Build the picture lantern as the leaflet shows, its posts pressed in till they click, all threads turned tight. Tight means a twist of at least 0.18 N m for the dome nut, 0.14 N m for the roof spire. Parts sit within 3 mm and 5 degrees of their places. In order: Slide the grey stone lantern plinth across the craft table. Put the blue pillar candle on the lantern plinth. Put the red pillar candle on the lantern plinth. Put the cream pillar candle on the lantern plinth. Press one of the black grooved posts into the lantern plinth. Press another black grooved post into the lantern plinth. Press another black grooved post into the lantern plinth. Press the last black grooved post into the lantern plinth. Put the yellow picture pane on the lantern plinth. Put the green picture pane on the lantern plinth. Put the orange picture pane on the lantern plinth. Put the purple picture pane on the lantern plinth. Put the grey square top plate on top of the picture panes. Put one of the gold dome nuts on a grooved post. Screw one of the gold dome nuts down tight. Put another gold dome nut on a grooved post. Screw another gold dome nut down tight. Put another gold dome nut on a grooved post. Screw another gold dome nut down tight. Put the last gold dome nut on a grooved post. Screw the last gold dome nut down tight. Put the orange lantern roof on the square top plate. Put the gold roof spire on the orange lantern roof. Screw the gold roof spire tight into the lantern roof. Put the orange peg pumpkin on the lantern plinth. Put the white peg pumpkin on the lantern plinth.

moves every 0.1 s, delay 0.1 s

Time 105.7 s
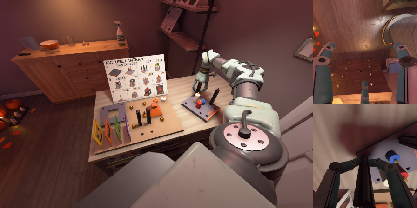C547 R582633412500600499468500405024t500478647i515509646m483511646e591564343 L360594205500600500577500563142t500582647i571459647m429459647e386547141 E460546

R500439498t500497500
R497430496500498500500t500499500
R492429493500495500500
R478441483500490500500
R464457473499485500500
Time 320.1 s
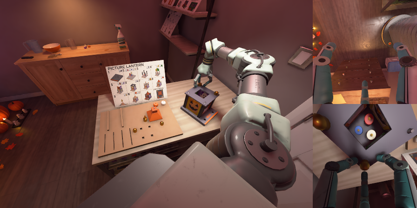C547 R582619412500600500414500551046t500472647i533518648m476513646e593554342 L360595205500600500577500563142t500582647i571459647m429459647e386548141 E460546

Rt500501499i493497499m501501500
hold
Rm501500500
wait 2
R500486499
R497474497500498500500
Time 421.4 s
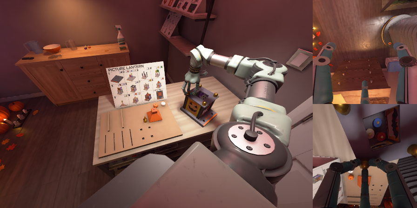C547 R557621392500600500483500402020t500481647i516509647m485509646e601558336 L360598205500600500577500563142t500582647i571459647m429459647e386548141 E460546

Rm510494495
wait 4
R500500499
hold
hold
Rt500511496i487492493
Rt500512495i485491492m512494494
Rt500513494i483490491m513493493
Rt500514494i482489490m514492493
R501500499500502500500
R500500499500513500500
R501501499500526500500
R501501499500537500500
R501501499500542500500
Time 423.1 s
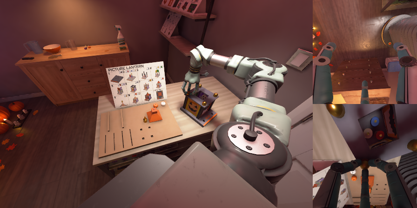C547 R557621392500600500468500405019t500482647i515509646m486509646e601558336 L360598205500600500577500563142t500582647i571459647m429459647e386548141 E460546

R501501499500544500500
R501501499500545500500
R501501499500545500500
R501501499500545500500
R501502499500545500500
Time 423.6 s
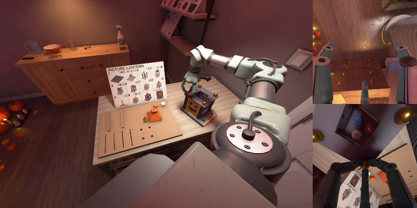C547 R557621392500600501422500438019t500482647i515509646m486509646e601558336 L360598205500600500577500563142t500582647i571459647m429459647e386548141 E460546

R501502499500545500500
R501502499500545500500
R501502499499545500500
R501502499499545500500
R501502499499545500500e499499502
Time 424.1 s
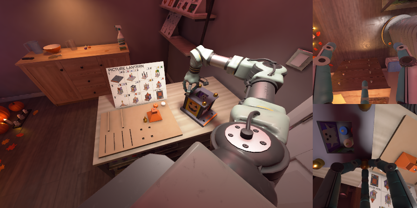C547 R557621392500600501400500492019t500482647i515509646m486509646e601558336 L360598205500600500577500563142t500582647i571459647m429459647e386548141 E460546

R501502499500545500500
R501501499500543500500
R501502499500532500500t500514493i482490490m513493493
R501501499500519500500
hold
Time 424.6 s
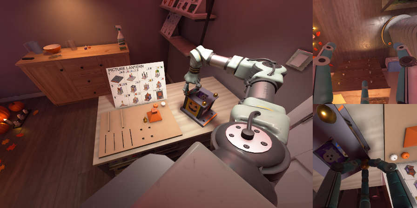C547 R558622392500600501410500544019t500482646i515509646m486509646e601558336 L360598205500600500577500563142t500582647i571459647m429459647e386548141 E460546

R501501499500503500500
hold
hold
R501502499t500510495i487492493m510494495
R501503499500497500500t500503499i495497498m503498499
R501503499500479500500t500499500i501500500m499500500
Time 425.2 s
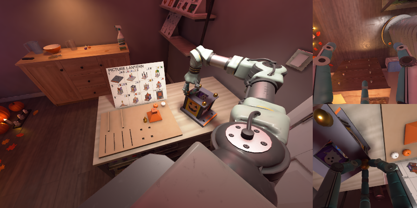C547 R558622392500600501412500548019t500482646i515510646m485509646e601558336 L360598205500600500577500563142t500582647i571459647m429459647e386548141 E460546

R501503499500458500500t500498500i502501500m498501500
R501503499500441500500t500497500i503502500m498502500
R501502499500432500500t500497500i503502500m498502500
R501500499500430500500i503501500m498502500
R501498499500429500500i503501500
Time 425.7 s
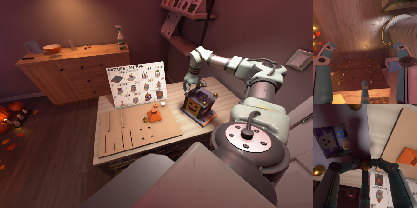C547 R557623392499600500400499490027t500478647i518512647m482511646e601558336 L360598205500600500578500563142t500582647i571459647m429459647e386548140 E460546

R500498499500429500500t500499500i502500500m498501500
R500498499500429500500
R500499499500429500500t500499500
R500499499501432500500
R501499499501450500500
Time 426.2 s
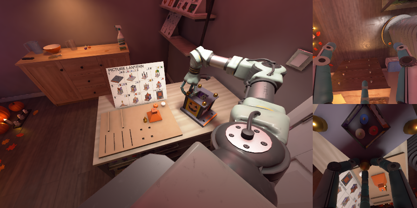C547 R558623392499600500450499414031t500476647i520512647m480512646e601558336 L360598205500600500577500563142t500582647i571459647m429459647e386548141 E460546

R501498499501470500500
R501498499m499500500
R500498499500496500500t500504500i496497500m503498500
R500499499t500505500
Rt500505500i496497500m503498500
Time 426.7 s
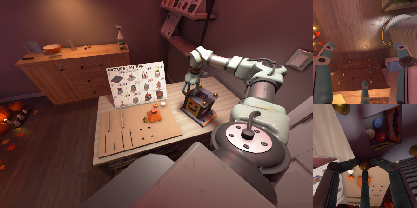C547 R558623392499600500483500402028t500478647i519511647m481512646e601558336 L360598205500600500577500563142t500582647i571459647m429459647e386548141 E460546

Rt500505500i495497500m504498500
Rt500501500i499499500m503498501
Rm504498500
Rt500506497i493496496m505497497
Rt500511495i487492493m510494494
Ri486492493m510494494
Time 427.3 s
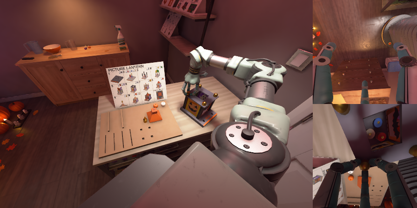C547 R557623392499600500483500402022t500481647i517510647m484510647e601558336 L360598205500600500577500563142t500582647i571459647m429459647e386548141 E460546

hold
Ri488492494
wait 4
R500497499
hold
hold
hold
R500497499500513500500
R500497499500526500500
R500497499500538500500
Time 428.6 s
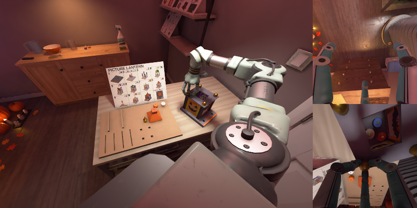C547 R557623392500600500478500403020t500482646i516509647m485510646e600558336 L360598205500600500577500563142t500582647i571459647m429459647e386548140 E460546

R500497499500543500500
R500497499500544500500
R500496499500544500500t500510496i486491493m511491494
R500496499501544500500t500509496i488492494m509492494
R500496499501545500500
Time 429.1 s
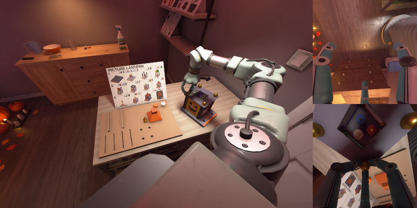C547 R557623392500600499429499429020t500482647i516509647m485510646e600559336 L360598205500600500577500563142t500582647i571459647m429459647e386548140 E460546

R501496499501545500500t500511495i486492492m510492493
R501496499500545500500t500512495i484491492m512491493
R501496499500544500500t500513494i483490491m513490492
R500496499500544500500
R500496499500544500500t500513494
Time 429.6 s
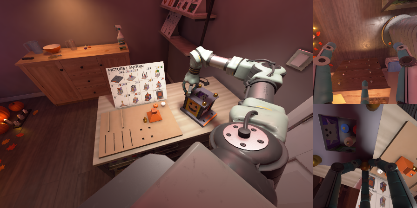C547 R557623392500600500402500481020t500482647i516509647m485510646e601559336 L360598205500600500577500563142t500582647i571459647m429459647e386548140 E460546

R500496499501545500500
R500496499501545500500
R500496499501542500500
R500496499500531500500
R500496499500518500500
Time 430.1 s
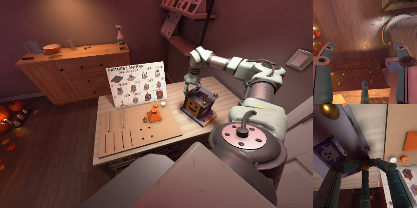C547 R557623392500600500408500539019t500482647i516509647m486509646e601559336 L360598205500600500577500563142t500582647i571459647m429459647e386548140 E460546

hold
hold
Rm512489492
hold
Rt500510495i487493493m509492494
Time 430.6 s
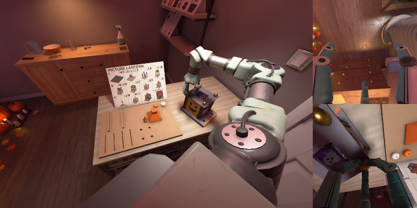C547 R557623392500600500412500548019t500482647i516509647m485509646e600560336 L360598205500600500577500563142t500582647i571459647m429459647e386548140 E460546

R501494498t500504498i496497498m503497498
R501493498501497500500t500499500i501500500m500501500
R501493498500479500500t500498500i502501500m498501500
R500494498500459500500t500497500i502502500m498502500
R500497498500441500500t500496500i503502500m496502500
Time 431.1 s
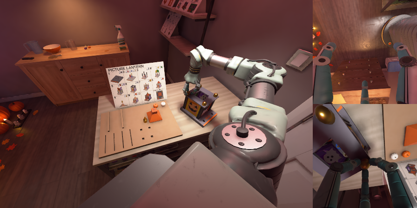C547 R558621392500600501408500540024t500480647i518510647m484510646e601559336 L360598205500600500578500563142t500582647i571459647m429459647e386548140 E460546

R500499499500433500500i503502500m497502500
R500500499500430500500
R501500499500429500500m498500500
R500499499500428500500
R501499499500428500500
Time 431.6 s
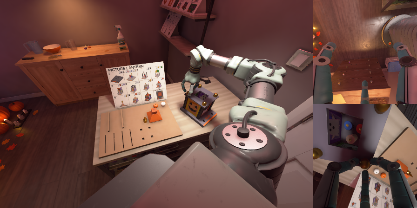C547 R557621392499600500411500454031t500476647i521512647m480512646e601559336 L360598205500600500577500563142t500582647i571459647m429459647e386548141 E460546

R501498499500429500500
R500499499500432500500
R500499499500450500500
hold
R501499499501488500500
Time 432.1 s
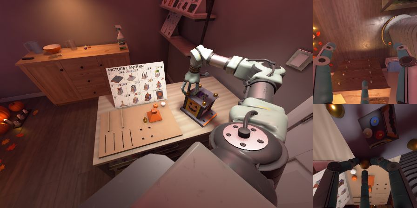C547 R557621392500600499477499403032t500476647i521512647m480512646e600559336 L360598205500600500577500563142t500582647i571459647m429459647e386548141 E460546

Rt500506499i495498499m503499500
Ri494497499m503498500
R501498499500500500500t500506500
Rt500505500i496497500m503498500
R500499499t500499500i501500500m503498500
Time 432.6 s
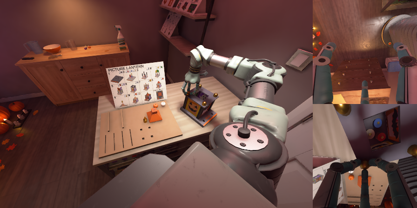C547 R558621392500600500482500402023t500481647i517510647m482510646e601559336 L360598205500600500577500563142t500582647i571459647m429459647e386548141 E460546

Ri501500500m504498501
Rt500504498i496498498m502499499
Rt500509497i489494495m507496496
R501499499t500510497i488494495m508496495
Rt500510496i488493494m510495495
Ri488492494m510494495
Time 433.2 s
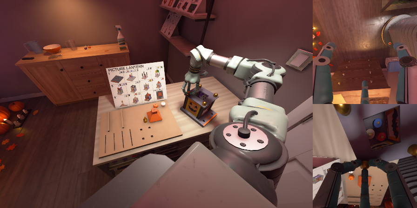C547 R557621392500600500482500402019t500483646i516509646m485509646e600559336 L360598205500600500577500563142t500582647i571459647m429459647e386548141 E460546

hold
hold
Ri488493494
hold
hold
R501500498
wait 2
Rt500511495i486492493m512494494
Rt500513494i485491492m513494493
Rt500514494i483490491m515493492
R500500499500502500500
R500500498500513500500
R500500498500526500500
R501500498499537500500
R501500498499542500500
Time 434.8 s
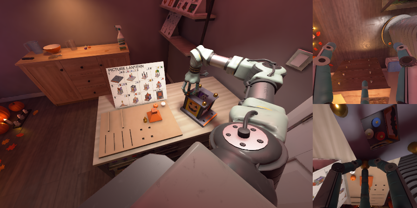C547 R558621392500600500473500404018t500484646i515509646m485509646e601559336 L360598205500600500577500563142t500582647i571459647m429459647e386548141 E460546

R500500498499544500500e500498502
R500500498500545500500
R500500498500545500500
R500501498500545501500
R500501498500545501500
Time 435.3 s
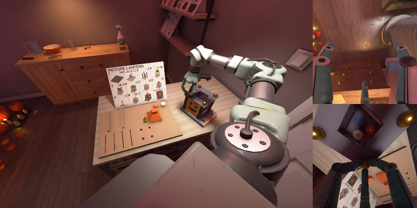C547 R558621392500600500425500433018t500484646i515509646m485509646e601558336 L360598205500600500577500563142t500582647i571459647m429459647e386548140 E460546

R500501498500545500500
R500501498500545500500
R500501499500545500500
R500501499500545500500
R500501499500545500500t500514493i483491490m514492493
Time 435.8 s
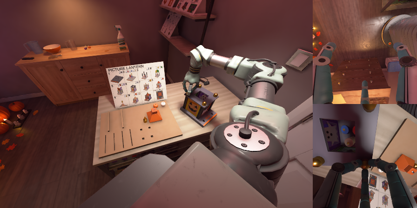C547 R558621392500600501401500486018t500484646i515509646m485509646e601559336 L360598205500600500577500563142t500582647i571459647m429459647e386548141 E460546

R500501499500545500500
R500501499500543501500
R500501499500532501500
hold
R500500499500508500500
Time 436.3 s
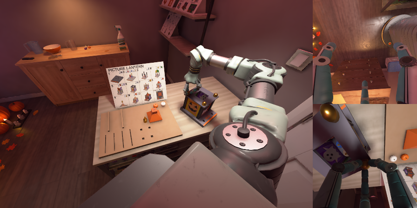C547 R558621392500600501409500542018t500484646i515510646m485509646e601559336 L360598205500600500577500563142t500582647i571459647m429459647e386548141 E460546

R500500499500503500500
hold
hold
R499502499t499510495i487492493m511494495
R499503499500497500500t500503498i495497498m504498498
R499503499500479500500t500499500i501500500m499500500
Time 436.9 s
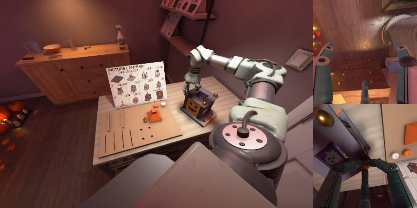C547 R558621392500600501412500548018t500484646i515510646m485509646e601559336 L360598205500600500577500563142t500582647i571459647m429459647e386548141 E460546

R500503499500458500500t500498500i502501500m498501500
R500503500500441500500t500497500i503502500m498502500
R500501500500432500500t500496500i504502500m497502500
R500499500500430500500t500495500i504502500m497503500
R500498499500429500500i503501500m498501500
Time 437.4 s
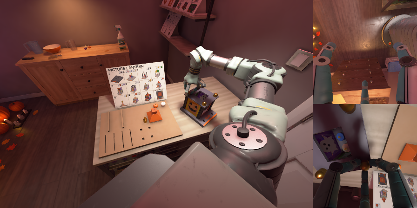C547 R558623392500600500400500500026t500480646i518512646m481511646e601559336 L360598205500600500577500563142t500582647i571459647m429459647e386548141 E460546

R501498499500429500500
R501499499500429500500
R501499499500429500500
R500499499500432500500
R500498499500450500500
